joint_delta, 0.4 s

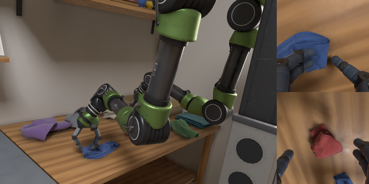R joints -3 -1 107 -7 -66 -169, 526 -215 99, 0 0 -100, -99 14 0, 116, tips 0 -67 145, 12 67 147, -12 67 147. L joints -21 4 91 -40 -91 -98, 496 134 41, 0 0 -100, 45 89 0, 32, tips 0 25 145, 12 -24 146, -12 -24 146. Torso joints 697. Base. Camera -266 745 533, 63 -74 -23, -74 -66 13

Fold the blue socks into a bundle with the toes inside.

R500500500500500500499t500501500i500500500m500500500 L497500472500519519501t500499500i500500500m500500500 B500500500
